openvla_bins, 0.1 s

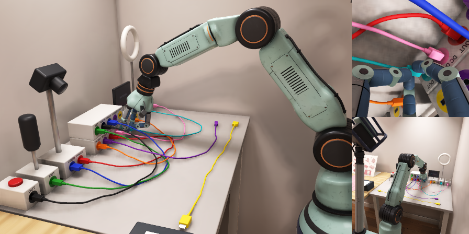R -160 38 1104, -36 82 44, -88 -46 14, 5, tips 0 -7 133, 12 4 146, -12 4 146. Base. Camera 446, -2 -94 -35

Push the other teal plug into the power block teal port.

126 128 129 128 128 128 0 128 128 128 128 128 128 128 128 128 128 128 128
